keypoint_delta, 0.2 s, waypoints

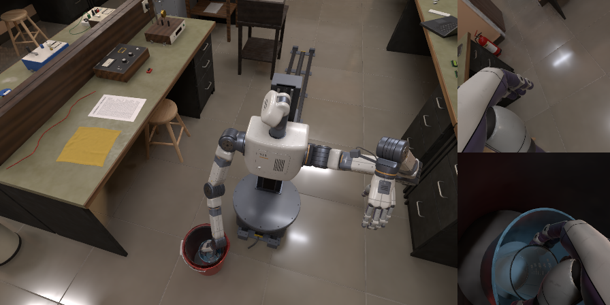R -149 1781 612, 22 97 -7, -93 23 27, 74, tips 15 2 124, 24 91 126, 6 91 126, -10 41 60, -22 40 55. L 443 836 436, 0 100 0, 25 0 97, 96, tips 15 12 123, 21 -106 124, 4 -106 125, -13 -107 122, -28 -104 102. Base. Camera 1873, -2 77 64, 100 2 0

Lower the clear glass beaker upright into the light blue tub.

R500493500496500501504498499t500500500i500500500m500500500r500500503l500500502 B500500500
